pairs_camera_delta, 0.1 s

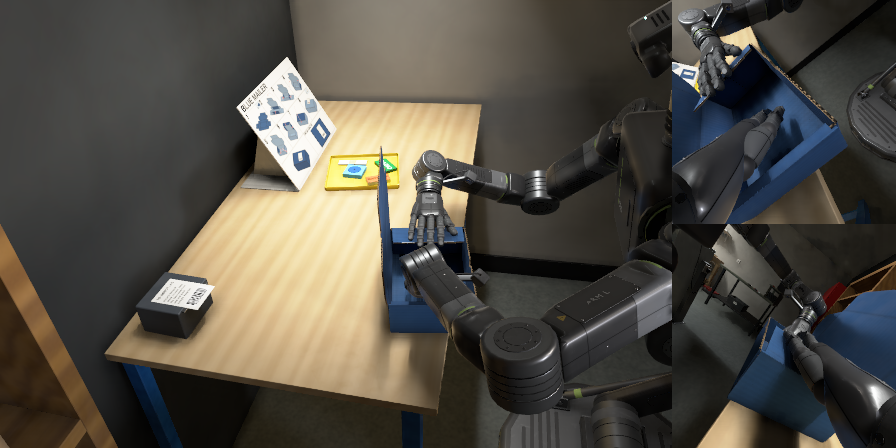R 236 61 1310, 3 100 7, -18 8 -98, 30, tips 56 104 74, 27 144 94, 4 154 102, -18 145 97, -39 124 84. L 199 205 1167, 4 89 45, -19 45 -87, 32, tips 55 -104 74, 26 -144 96, 5 -157 98, -17 -145 97, -40 -123 86. Base. Camera 1649, -9 -82 -57

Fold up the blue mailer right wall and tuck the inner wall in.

R: position x=+1 y=-5 z=+10 rotation rx=+9.3 ry=+0.4 rz=-3.1 grip=-1 thumb thumb_x=+0 thumb_y=+0 thumb_z=+0 index index_x=+0 index_y=-1 index_z=+2 middle middle_x=+0 middle_y=+0 middle_z=+0 ring ring_x=+0 ring_y=+0 ring_z=+0 little little_x=-1 little_y=+0 little_z=+1 | L: position x=+6 y=+12 z=+3 rotation rx=-4.8 ry=+1.5 rz=+0.5 grip=-15 thumb thumb_x=+0 thumb_y=+0 thumb_z=+0 index index_x=+0 index_y=+0 index_z=+0 middle middle_x=+4 middle_y=+13 middle_z=+14 ring ring_x=+0 ring_y=+1 ring_z=+1 little little_x=+0 little_y=+0 little_z=-1 | base forward=+0 left=+0 turn_left=+0.0
